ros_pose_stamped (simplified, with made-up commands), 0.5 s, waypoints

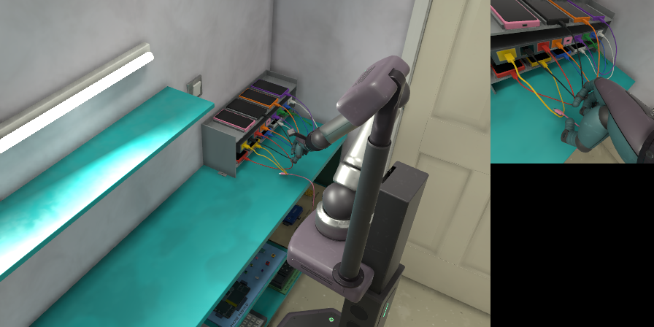R 412 -291 940, 29 20 -94, 58 -81 0, 11, tips 17 28 107, 17 66 108, 6 44 74, -10 41 65, -21 39 59. Base. Camera -342 1022 2165, 46 -61 -64, -79 -61 1
pose: {position: {x: 0.4123, y: -0.2911, z: 0.9399}, orientation: {x: -0.937, y: -0.301, z: -0.170, w: 0.053}}
gripper: {position: 0.0113}
thumb: {thumb_x: 0.0175, thumb_y: 0.0283, thumb_z: 0.1070}
index: {index_x: 0.0174, index_y: 0.0657, index_z: 0.1079}
middle: {middle_x: 0.0060, middle_y: 0.0436, middle_z: 0.0741}
ring: {ring_x: -0.0099, ring_y: 0.0409, ring_z: 0.0648}
little: {little_x: -0.0215, little_y: 0.0388, little_z: 0.0591}
base: {forward: 0.0000, left: 0.0000, turn_left: 0.000}

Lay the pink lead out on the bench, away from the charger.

pose: {position: {x: 0.3944, y: -0.3333, z: 0.8686}, orientation: {x: -0.967, y: -0.183, z: -0.173, w: 0.033}}
gripper: {position: 0.0115}
thumb: {thumb_x: 0.0174, thumb_y: 0.0283, thumb_z: 0.1070}
index: {index_x: 0.0178, index_y: 0.0665, index_z: 0.1075}
middle: {middle_x: 0.0058, middle_y: 0.0438, middle_z: 0.0740}
ring: {ring_x: -0.0099, ring_y: 0.0399, ring_z: 0.0658}
little: {little_x: -0.0215, little_y: 0.0391, little_z: 0.0596}
